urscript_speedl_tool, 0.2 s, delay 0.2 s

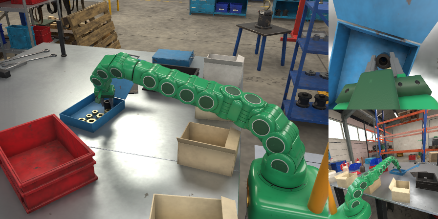R -289 747 1387, -1 91 41, 100 1 0, 36. Camera 1688, 1 49 87, 100 -1 0

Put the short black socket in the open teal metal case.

speedl(in_tool([0.002, 0.002, 0.002, -0.01, 0.02, -0.01]), a=5)
rq_move(80)
